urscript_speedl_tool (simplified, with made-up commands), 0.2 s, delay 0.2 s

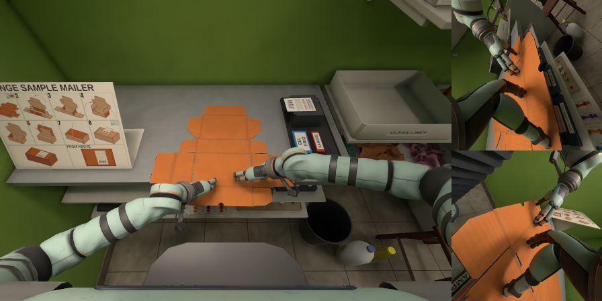R 88 632 328, -4 92 38, -100 -1 -7, 81, tips 14 -9 103, 18 88 104, 3 90 105. L -85 633 276, -18 93 33, -87 1 -49, 81, tips 13 11 103, 17 -89 104, 3 -90 105. Base. Head 0 54. Camera 1525, 0 82 57, 100 0 0

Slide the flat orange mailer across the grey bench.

right: speedl(in_tool([0.020, -0.002, -0.009, -0.05, -0.01, -0.12]), a=5)
right: rq_move(0)
right: set_thumb([-0.001, -0.005, 0.000])
right: set_index([-0.005, -0.010, 0.000])
right: set_middle([0.000, 0.000, 0.000])
left: speedl(in_tool([0.037, 0.012, -0.013, -0.07, 0.01, -0.12]), a=5)
left: rq_move(0)
left: set_thumb([0.000, 0.000, 0.000])
left: set_index([0.001, 0.001, -0.005])
left: set_middle([0.000, 0.000, 0.000])
set_base([0.000, 0.000, 0.00])
set_head([0.00, 0.00])
